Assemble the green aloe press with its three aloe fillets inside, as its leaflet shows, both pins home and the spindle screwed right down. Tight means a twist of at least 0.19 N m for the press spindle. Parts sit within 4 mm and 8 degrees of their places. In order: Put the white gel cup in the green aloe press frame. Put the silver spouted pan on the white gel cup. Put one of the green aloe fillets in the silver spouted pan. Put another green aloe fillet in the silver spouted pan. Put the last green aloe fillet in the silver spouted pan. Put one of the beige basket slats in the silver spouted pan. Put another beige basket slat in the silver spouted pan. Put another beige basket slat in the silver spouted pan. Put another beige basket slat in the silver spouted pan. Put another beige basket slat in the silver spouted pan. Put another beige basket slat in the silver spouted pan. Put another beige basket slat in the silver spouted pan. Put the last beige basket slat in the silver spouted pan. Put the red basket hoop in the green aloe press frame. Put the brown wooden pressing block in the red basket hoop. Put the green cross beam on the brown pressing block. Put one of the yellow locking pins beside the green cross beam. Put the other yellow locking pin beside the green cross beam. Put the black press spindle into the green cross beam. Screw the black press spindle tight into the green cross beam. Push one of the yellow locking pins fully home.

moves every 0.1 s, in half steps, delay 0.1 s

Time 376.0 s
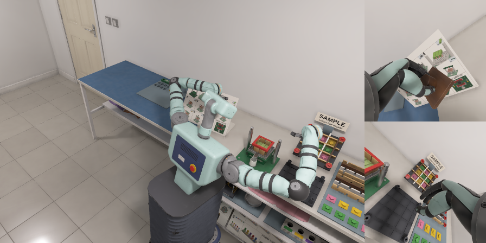C537 R675730495500600499571501571018t513524605i520554605m505554605e631716417 L573743616500600501468501405023t513479604i518442605m503443605e497708628

L579484427499522497500t503487496
L579486427498522499500
L580484430498520499500
L580484430499520497500e594500474
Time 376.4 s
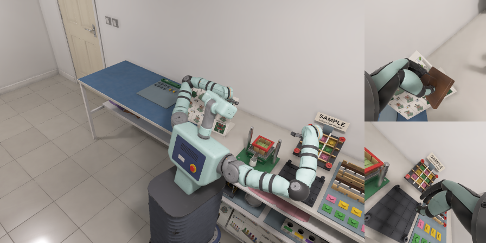C537 R675730495500600499571500571018t513524605i520554605m505554605e630716417 L591740600500600501453500412023t514479604i518442605m503443605e518704625

L580484430499522497500e596508468
L581484431499522497500e592510463
L580484430499520497500t500487497e586508457
L578486429499520497500e580514456
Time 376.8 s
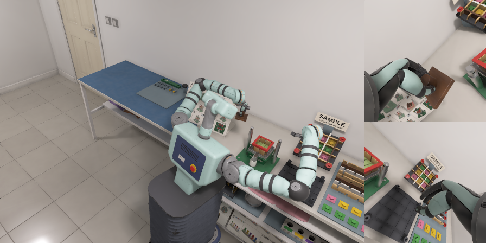C537 R675730495500600499571500571018t513524605i520554605m505554605e631717418 L609737584500600501440500420023t514479604i518442605m503443605e539703617

L579486431499524497500e581522450
L579488434499526497500e578534452
L574500438499528497500
L567516443499528497500
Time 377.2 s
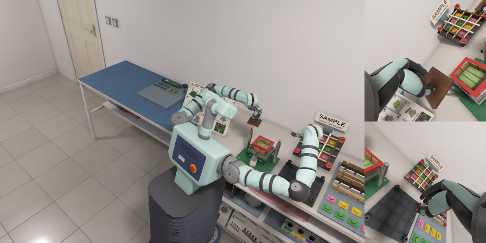C537 R675730495500600500571500571018t513524605i520554605m505554605e631717418 L627735568500600501427500432023t513479604i518442605m503443605e556706605

L561538448500518496500
L555562454
L538584465
L522594481e521572492
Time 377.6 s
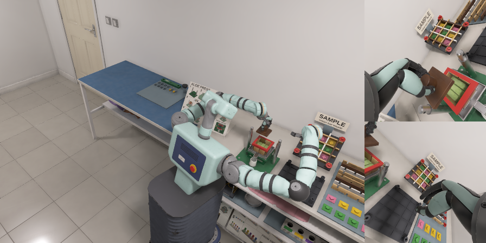C537 R675730495500600499571500571018t513524605i520554605m505554605e631717418 L640746556500600501420501440023t513479604i518442605m503443605e568715594

L508578495e513564501
L500554500498500499500
L497526501
L497504501
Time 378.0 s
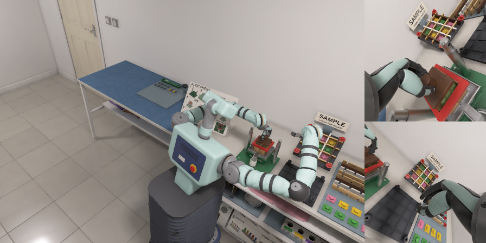C537 R675730495500600499571501571018t513524605i520554605m505554605e631717418 L642762554501600501420501440023t513479604i518442605m503443605e571727593

hold
L496496500
L496496500501500498500
L494498501506500499500
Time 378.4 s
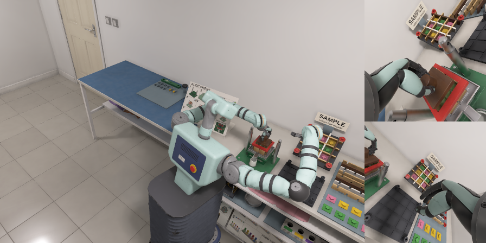C537 R675730495500600500571500571018t513524605i520554605m505554605e631717418 L642762554501600501420501440023t513479604i518442605m503443605e571728594

L494498501512500500500
L496500500
L497502498
L496506500
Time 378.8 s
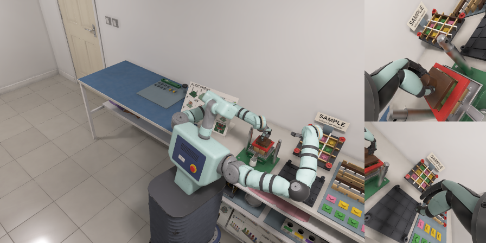C537 R675730495500600500571500571018t513524605i520554605m505554605e631717418 L642763554501600506420505441023t513479604i518442605m503443605e571727593

L496508502
L497508501
L496510500
L496516500
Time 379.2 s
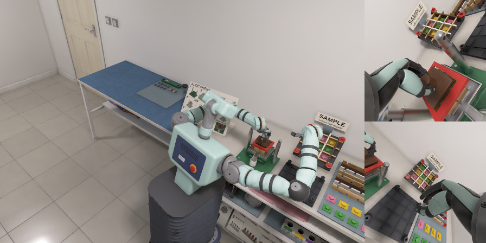C537 R675730495500600499571500571018t513524605i520554605m505554605e631717418 L642765554501600506420505440023t513479604i518442605m503443605e571728593

L497520501
L497520501
L496518500
L496514500
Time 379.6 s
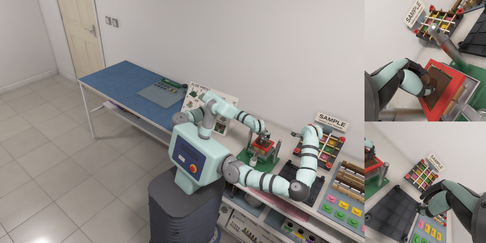C537 R675730495500600500571500571018t513524605i520554605m505554605e631717418 L642770554501600506420504440023t513479604i518442605m503443605e571731593

L497508501
L497502501
hold
hold
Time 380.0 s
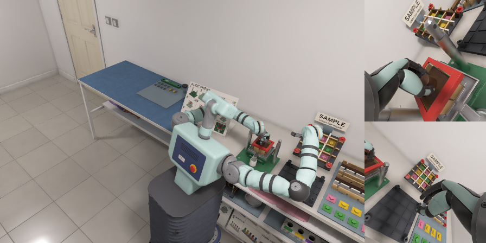C537 R675730495500600500571500571018t513524605i520554605m505554605e631717418 L642772554501600506420504440023t513479604i518442605m503443605e571733593

Lt500493499i499505499m500502499
Lt500501500i500501500m500501500
Li500499500m500499500
Lt500501500i500498500m500498500
Lt500501500i500498500m500497500
Lt500502500i500497500m500497500
Lt500509500i500492500m500492500
Lt500508500
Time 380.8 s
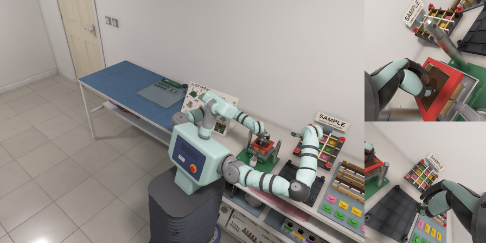C537 R675730495500600500571500571018t513524605i520554605m505554605e631717418 L642772554501600506420504440030t513482604i518439606m503439605e571733593

hold
hold
Lm500499500
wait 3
L496488500
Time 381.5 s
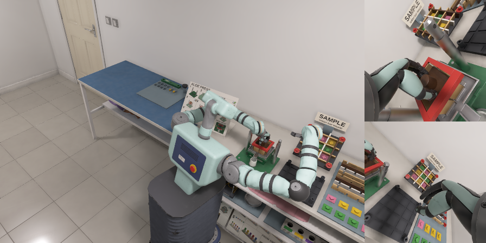C537 R675730495500600500571500571018t513524605i520554605m505554605e631717418 L642772554501600506420505440044t513489604i518432606m503433605e571733593

L497472501
L495462511500498500500
L495458530
L492466554500496500500
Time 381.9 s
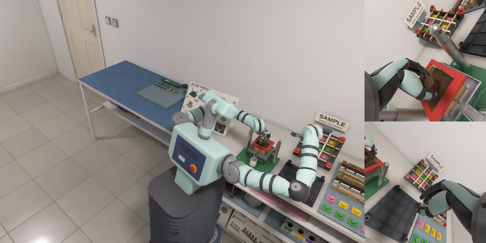C537 R675730495500600500571500571018t513524605i520554605m505554605e631717418 L642768555501600506420505440044t513489604i518432606m503433605e571730594

L489484578500494500500
L487496591500492500500
L485500595500492500500
L474500590500492500500
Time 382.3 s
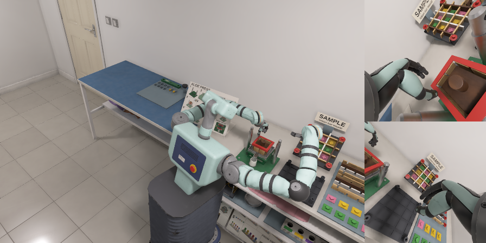C537 R675730495500600500571500571018t513524605i520554605m505554605e631717418 L641764571501600506423504437044t513489604i518432606m503433605e565729603

L460500583500492500500e454518551
L439500568500490500500
L421500547500490500500
L424500528499492502500
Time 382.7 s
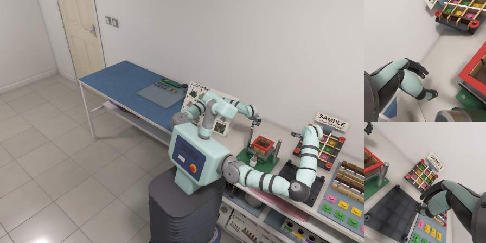C537 R675730495500600500571500571018t513524605i520554605m505554605e631717418 L633765589501600505427504432044t513489604i518432606m503433605e555732615

L440498512
L463498503
L484498499499498502500
hold
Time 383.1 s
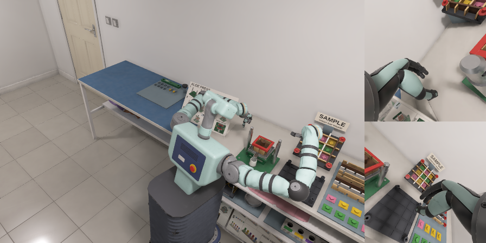C537 R675730495500600500571500571018t513524605i520554605m505554605e631717417 L620765593501600505429504430044t513489604i518432606m503433605e545730622

hold
hold
hold
hold
L494496501
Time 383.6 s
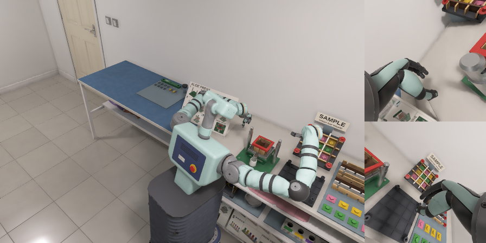C537 R675730495500600500571500571018t513524605i520554605m505554605e631717418 L620765593500600505430503429044t513489604i518432606m503433605e545730622

hold
hold
hold
B500501500
B498505498
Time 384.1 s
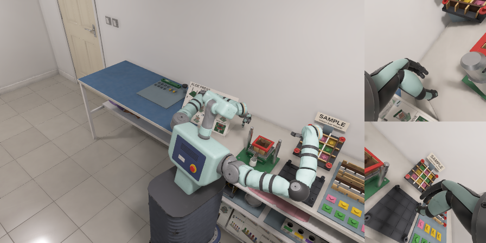C537 R675730495500600500571500571018t513524605i520554605m505554605e631717418 L620765594500600505430503429044t513489604i518432606m503433605e545729622

B496511496
B493517495
B491523494
B489528492
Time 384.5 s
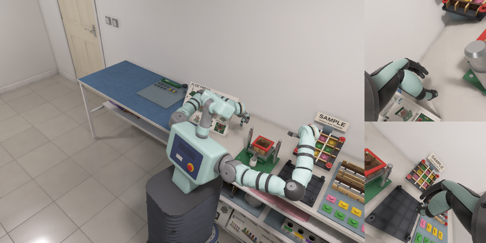C537 R670730496500600500572501570018t513524605i520554605m505554605e626717419 L616765595500600505429503430044t513489604i518432606m503433605e541729624

B488533490
B486539489
B484544488
B482548486
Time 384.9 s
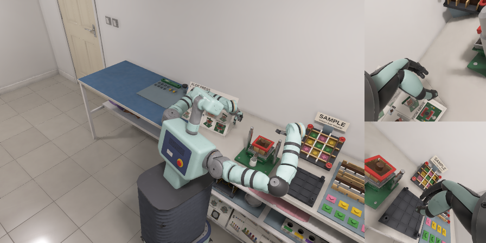C537 R655730500500600500574501568018t513524605i520554605m505554605e610717424 L604765600500600505427503432044t513489604i518432606m503433605e532729631

B481551485
B480555484
B478559483
B477561482
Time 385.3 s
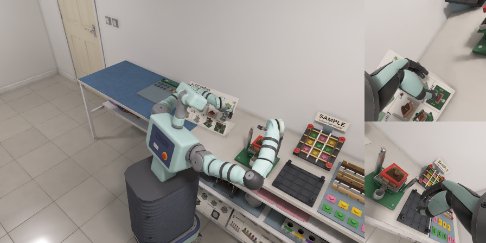C537 R633730506500600500577500564018t513524605i520554605m505554605e586717432 L587765609500600505424503436044t513489604i518432606m503433605e517729642

B477564481
B476566481
B476567481
B476567480
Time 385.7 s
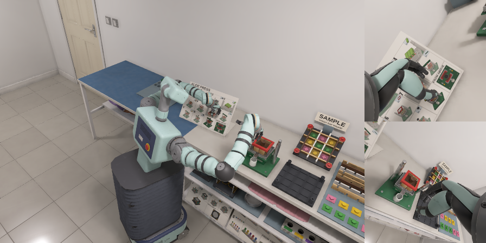C537 R607730515500600500580500559018t513524605i520554605m505554605e556717443 L567765620501600505420503440044t513489604i518432606m503433605e500729657

B475568480
B475568481
B475567481
B476566481
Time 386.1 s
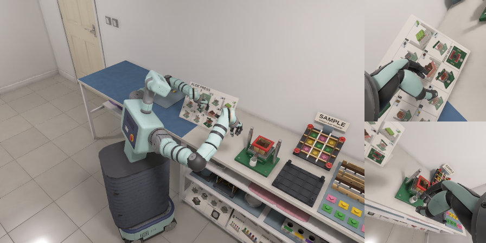C537 R581730526500600500584500554018t513524605i520554605m505554605e525717457 L547765633501600505417503445044t513489604i518432606m503433605e482729675

B477565481
B478562482
B478559483
B479556484
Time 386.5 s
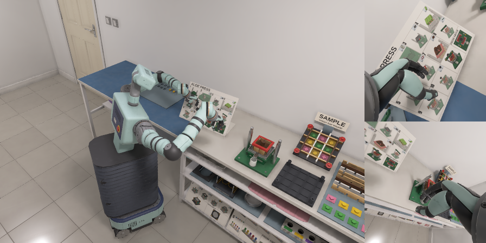C537 R556730538500600500587500550018t513524605i520554605m505554605e497717472 L529765647501600504414503450044t513489604i518432606m503433605e466730692

B481552484
B482548485
B484544487
B486540489
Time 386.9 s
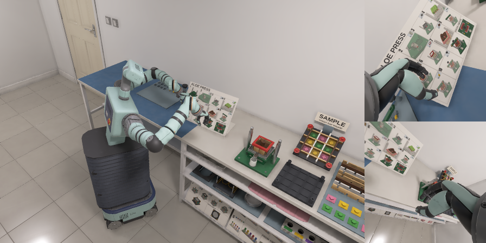C537 R537730548500600500589500545018t513524605i520554605m505554605e474717486 L515765658501600504411503454044t513489604i518432606m503433605e454729707

B487535490
B489529492
B491523493
B493518494
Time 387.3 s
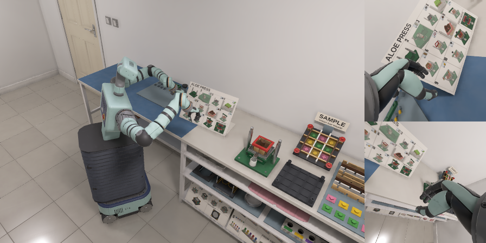C537 R525730556500600499590500543018t513524605i520554605m505554605e459717496 L506765667502600504410503456044t513489604i518432606m503433605e446730717

B495513496
B498506498
hold
hold
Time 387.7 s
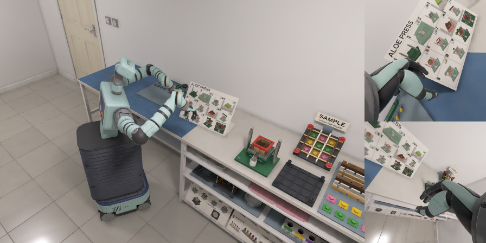C537 R521730558500600499591500542018t513524605i520554605m505554605e453717500 L503765669502600504410503457044t513489604i518432606m503433605e443730721

hold
hold
hold
hold
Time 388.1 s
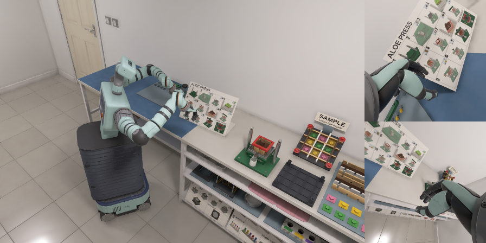C537 R522730557500600500591500542018t513524605i520554605m505554605e454717499 L504765668501600504410503457044t513489604i518432606m503433605e443729721

hold
hold
L494500519500498500500t500503500i500498500m500497500
L489506541500496500500t500505500i500495500m500495500
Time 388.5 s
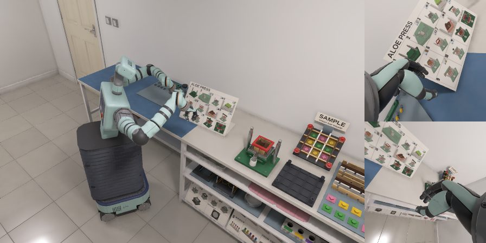C537 R522730557500600500591500542018t513524605i520554605m505554605e454717499 L504765669501600504410503457044t513489604i518432606m503432605e443729721

L484512568498494500500
L481516590498492500500
L481520600500490500500
L480520602500490500500
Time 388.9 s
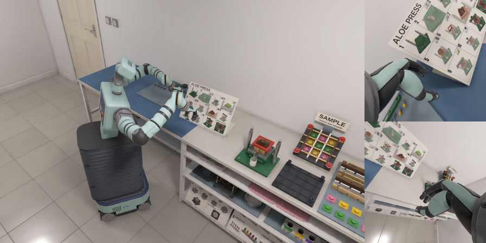C537 R522730557500600500591500542018t513524605i520554605m505554605e454717499 L501769685501600504412503453053t513494604i518428606m503428605e435732730

L480520602500490500500
L481520600500490500500
L479520600500490500500
L478518602498490500500
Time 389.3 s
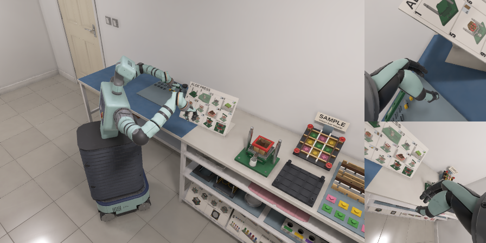C537 R522730557500600500591500542018t513524605i520554605m505554605e454717499 L498774707501600503416502446054t513494604i518427606m503428605e422736741

L480518602498488500500
L481520600500488500500
L479520600500490500500
L481520600500490500500
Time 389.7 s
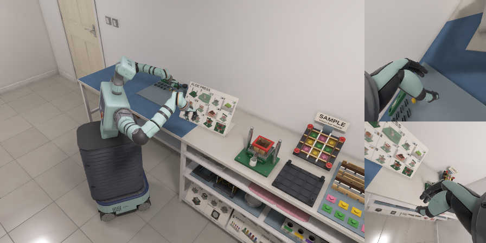C537 R522730557500600500591500542018t513524605i520554605m505554605e454717499 L495779730501600502420502439054t513494604i518427606m503428605e409738747

L481520600500490500500
L479520600500490500500
L479518600500490500500
L481518600500490500500
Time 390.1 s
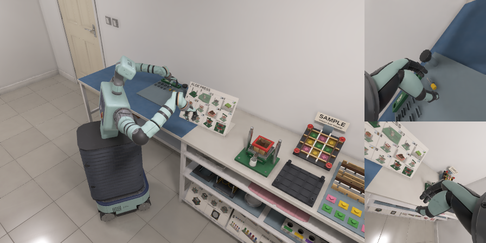C537 R522730557500600500591500542018t513524605i520554605m505554605e454717499 L491784752500600501425501434054t513494604i518427606m503428605e400739749

L481520598500490498500
L481520600500490498500
L481518600500490500500
L481518598500490500500
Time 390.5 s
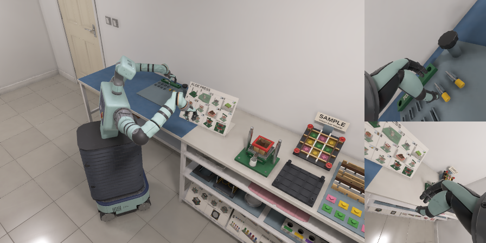C537 R522730557500600500591500542018t513524605i520554605m505554605e454717499 L488789775500600500430500428054t513494604i518427606m503428605e397741750

L481520598500490500500
L480520592500490498500
L485514570502492498500
L490508547502494500500
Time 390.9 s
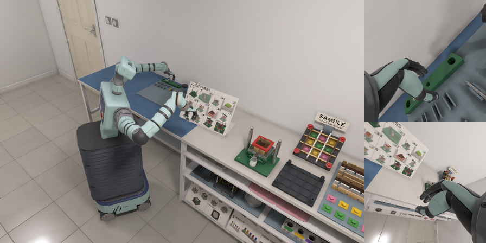C537 R522730557500600500591500542018t513524605i520554605m505554605e454717499 L484793796500600499436499424054t513494604i518427606m503428605e400745749

L495502522
L499498504
hold
hold
